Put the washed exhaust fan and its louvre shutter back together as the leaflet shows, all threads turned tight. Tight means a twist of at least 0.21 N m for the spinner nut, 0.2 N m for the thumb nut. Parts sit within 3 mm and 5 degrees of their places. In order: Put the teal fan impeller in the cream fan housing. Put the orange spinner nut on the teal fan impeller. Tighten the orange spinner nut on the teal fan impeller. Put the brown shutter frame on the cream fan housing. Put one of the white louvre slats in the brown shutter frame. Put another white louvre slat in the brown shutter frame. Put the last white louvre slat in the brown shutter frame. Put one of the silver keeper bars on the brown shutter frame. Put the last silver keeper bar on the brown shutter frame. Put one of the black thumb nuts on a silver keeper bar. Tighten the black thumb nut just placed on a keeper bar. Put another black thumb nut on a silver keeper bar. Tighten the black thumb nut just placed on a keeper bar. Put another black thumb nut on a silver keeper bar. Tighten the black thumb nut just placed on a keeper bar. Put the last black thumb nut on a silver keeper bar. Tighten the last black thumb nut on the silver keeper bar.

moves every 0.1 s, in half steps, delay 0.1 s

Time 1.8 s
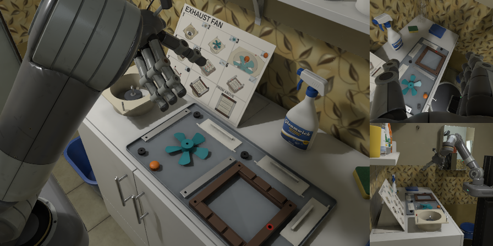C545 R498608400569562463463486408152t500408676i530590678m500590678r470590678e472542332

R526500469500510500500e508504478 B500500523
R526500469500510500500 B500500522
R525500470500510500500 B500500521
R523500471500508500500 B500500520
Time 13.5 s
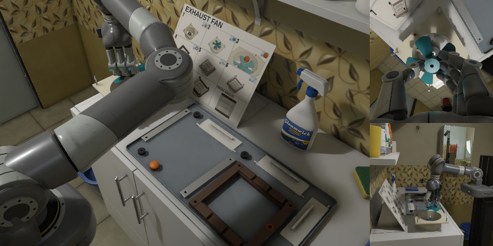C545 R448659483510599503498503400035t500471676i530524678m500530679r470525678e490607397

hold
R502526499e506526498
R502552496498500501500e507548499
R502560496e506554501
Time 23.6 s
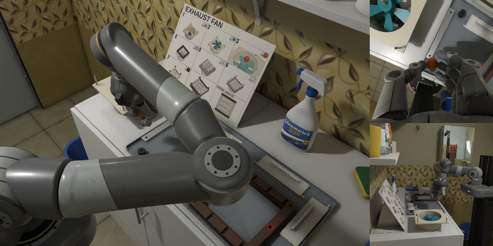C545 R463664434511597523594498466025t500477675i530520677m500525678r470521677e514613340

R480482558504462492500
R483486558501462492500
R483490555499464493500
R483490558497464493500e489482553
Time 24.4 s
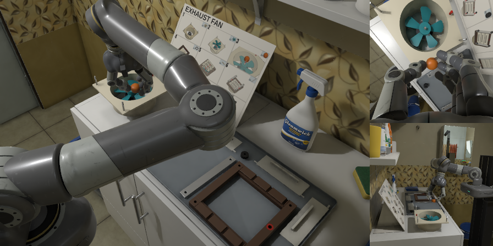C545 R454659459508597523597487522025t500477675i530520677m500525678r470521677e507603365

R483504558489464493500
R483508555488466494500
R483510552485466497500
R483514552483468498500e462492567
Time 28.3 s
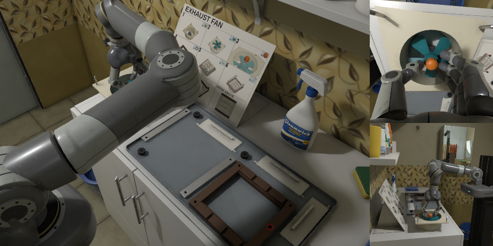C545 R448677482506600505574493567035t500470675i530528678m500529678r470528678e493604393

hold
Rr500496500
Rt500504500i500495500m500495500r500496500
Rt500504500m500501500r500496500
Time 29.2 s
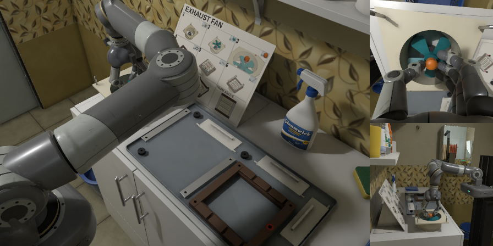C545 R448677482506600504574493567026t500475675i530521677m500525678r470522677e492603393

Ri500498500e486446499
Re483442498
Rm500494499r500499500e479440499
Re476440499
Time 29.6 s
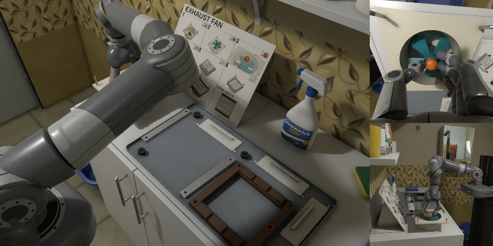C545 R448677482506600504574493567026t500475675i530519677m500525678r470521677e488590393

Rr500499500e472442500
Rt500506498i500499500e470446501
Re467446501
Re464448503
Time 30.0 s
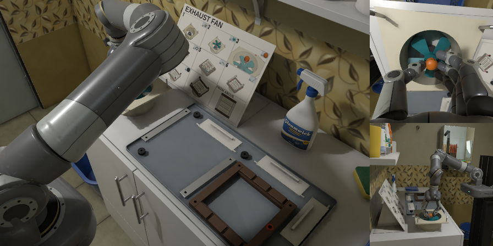C545 R448677482506600504574493567025t500475675i530519677m500524678r470520677e482578393

Re461452503
Re460454504
Re457456504
Rm500494498e455460505
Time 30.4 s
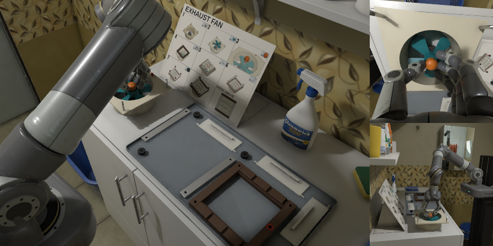C545 R448677482506600504574493567025t500475675i530518677m500524678r470520677e473568393

Re455464505
Re457466507
Re454468506
Re452472508
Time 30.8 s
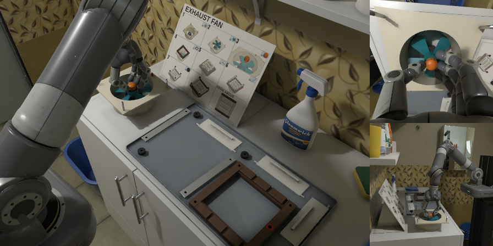C545 R448677482506600504574493567025t500475675i530518677m500524678r470520677e463560395

Re454474506
Re455476508
Re455480508
Re455484508
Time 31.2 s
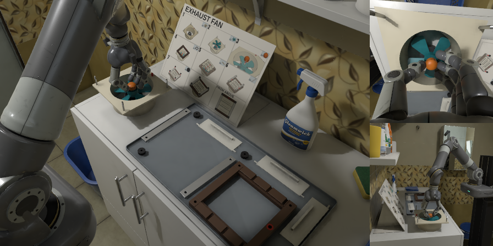C545 R448677482505600505574493567025t500475675i530518677m500524678r470520677e453555396

Re454484506
Re455486508
Re455490508
Re455492508
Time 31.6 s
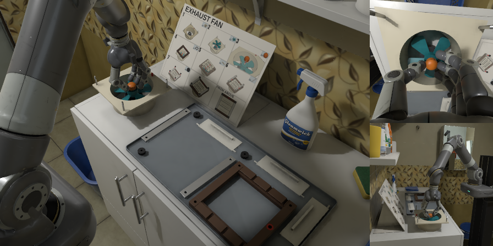C545 R448677482505600505574493567025t500475675i530518677m500524678r470520677e443552398

Re456492510
Re458494508
Re458496508
Re458498508
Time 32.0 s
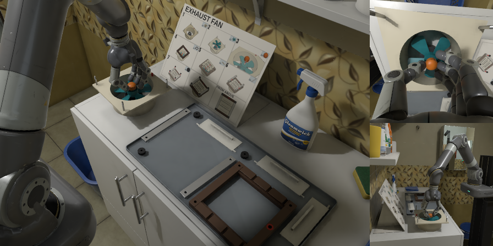C545 R448677482505600505574493567025t500475675i530518677m500524678r470520677e434550399

Re458500508
R500500500500504500500e456502510
R501500502500540500500e456504512
R500500503500580500500
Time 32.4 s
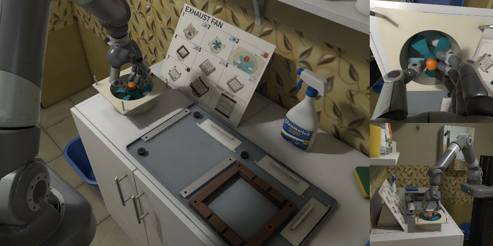C545 R448677482505600504577493563025t500475675i530518677m500524678r470520677e424551401

R500500503499600498500
R501500502499604498500
R501500502502604499500
R501500502502606499500
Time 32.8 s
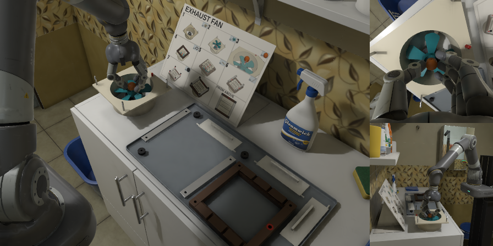C545 R448677482507600500600493503025t500475675i530518677m500524678r470520677e418553404

R503500500500606500500
R503500500499606498500
R503500500499604498500
R503500500500604500500
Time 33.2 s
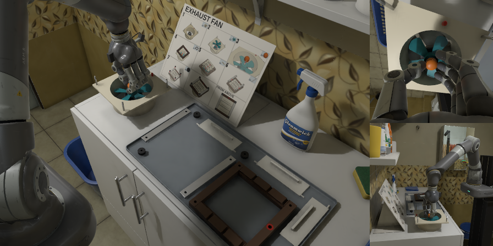C545 R448677482505600494564493424025t500475675i530518677m500524678r470520677e409559409

R504500499500604500500
R504500499500604500500
R503500497500604500500
R503500497499598498500t500506499m500493498
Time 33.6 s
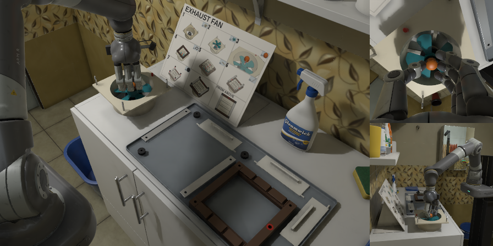C545 R448677483500600493500493400025t500476675i530518677m500524678r470520677e405562411

R502500499499564498500
hold
hold
hold
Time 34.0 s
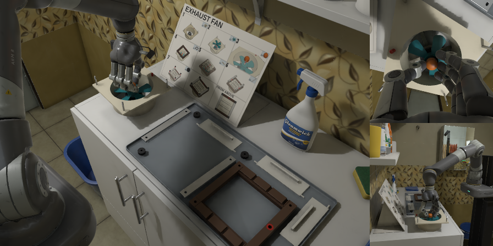C545 R448677483497600493453493412025t500476676i530518677m500525678r470520677e402565413

R500500497500500500500
Rt500505499m500494499r500499500
Rt500502499m500498499
Rt500499500i500501500m500501500r500501500
Rt500498500i500502500m500502500r500503500
Rt500497500i500504500m500503500r500505500
Rt500496500i500505500m500505500r500505500
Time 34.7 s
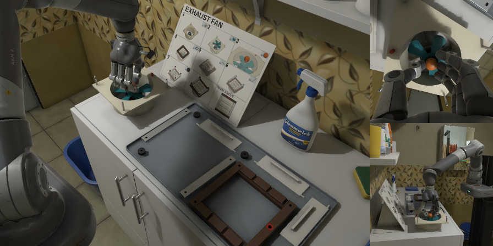C545 R448677483497600494453493412028t500474676i530519677m500526678r470520677e402565413

Rt500494500i500509501r500507501
Ri500508501r500506501
Rt500497500m500501500r500505501
hold
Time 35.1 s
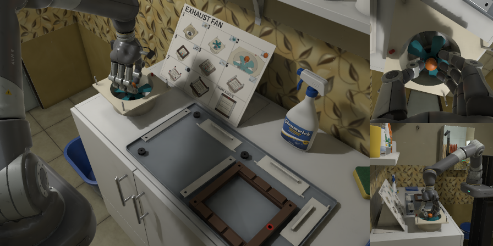C545 R448677482497600493453493412038t500469676i530527678m500530678r470527678e402565413

Ri500502500r500502500
R500498500
R500496500501498502500
R500494500501490502500
R499496498500476500500
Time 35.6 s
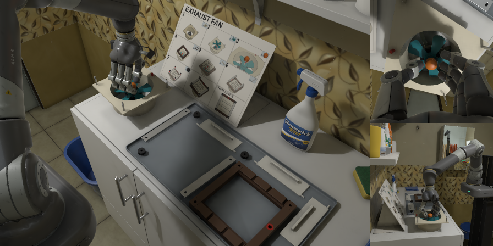C545 R448677482497600494455493411039t500468676i530530678m500530678r470530678e402564412

R497498500500444500500
R497498500500412500500
R500498500500398500500
R500500500500396500500
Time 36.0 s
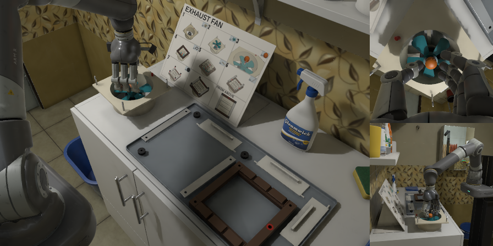C545 R448676482500600493503493400039t500468676i530530678m500530678r470530678e406561410

R499500498500396500500
R499498498500396500500
R499498498500396500500
R499500498500396500500
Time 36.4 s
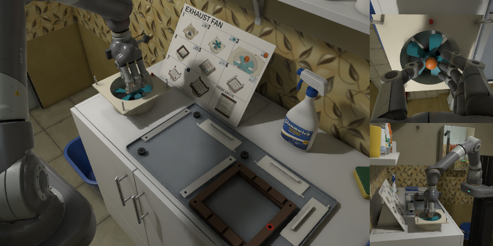C545 R448676482505600495574493434039t500468676i530530678m500530678r470530678e412556407

R499500498500396500500
R500500497500396500500
R500498497500396500500
R500500497498396501500
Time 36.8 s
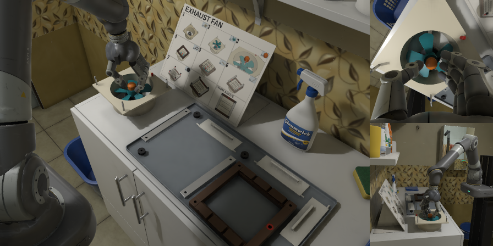C545 R448676482507600501599492508039t500468676i530530678m500530678r470530678e419552403

R502500499498396501500
R503500497501396502500
R502498499501396502500
R502498499500396500500
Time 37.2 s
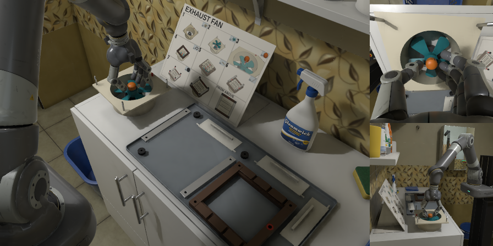C545 R448676482505600505571493571039t500468676i530530678m500530678r470530678e426550400

R502500499500398500500
R502500499498400501500
R503500500498400501500
R503500500500402500500
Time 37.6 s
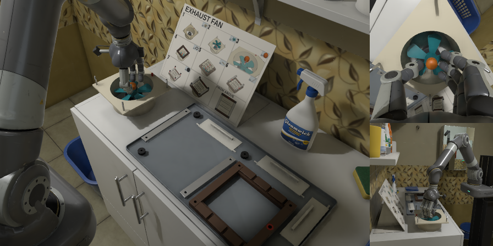C545 R448676482500600507490493599039t500468676i530530678m500530678r470530678e438550398

R501500502501402502500
R501500502498400501500
R503502500498400501500
R501500502500400500500
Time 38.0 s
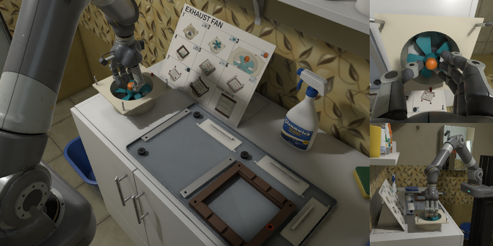C545 R448676482495600505431493572039t500468676i530530678m500530678r470530678e446552397

R500500500500400500500
R500498500500402500500
R500502503500400500500
R500500503500398500500
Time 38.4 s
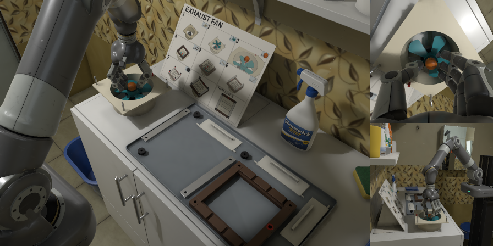C545 R448676482493600500400493494039t500468676i530530678m500530678r470530678e454557398

R498502501498410501500
R500504500500436500500
R500506500500460500500t500505500i500493500m500494500r500496500
R500504500500478500500i500491500
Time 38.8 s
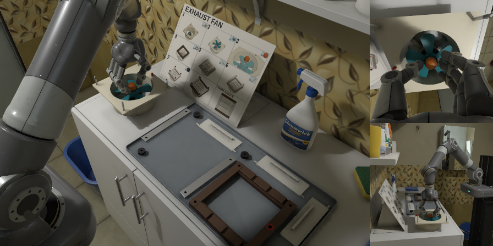C545 R448677482495600496421493439039t500468676i530530678m500530678r470530678e457560399

R500502500500488500500t500505500i500496500m500494500r500496500
Rt500505500i500496500m500494500r500496500
R500500500500520500500t500505500i500497500r500496500
R500500500500562500500t500501500m500499499r500496500
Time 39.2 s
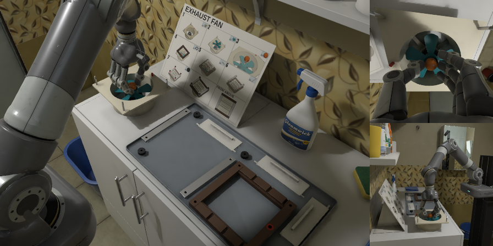C545 R448677482495600495425493434027t500473676i530523678m500524679r470525678e457561399

R500500497500592500500t500501499i500501500m500497499r500501500
R500500497500602500500t500504499i500500499m500496499r500500499
R500498497500604500500t500507497i500499499m500494498r500499499
R500498497500604500500t500509497i500497499
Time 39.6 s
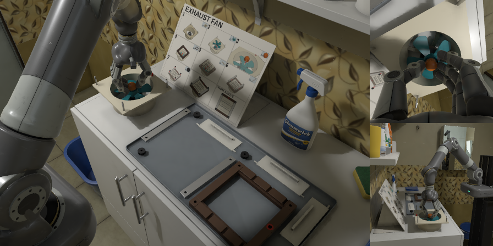C545 R448678482493600499401493487027t500474676i530522678m500524678r470524678e454558398

R499500498500602500500m500493498r500498500
R499498498500602500500t500507498
R499498498502604499500
R499498498502604499500
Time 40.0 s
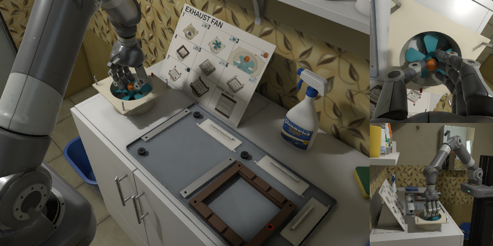C545 R448678482495600504428493569025t500476675i530519677m500524679r470522677e445552397

R500498500500602500500m500492498r500499500
R500498500500602500500
R500498500500604500500
R497498500500604500500
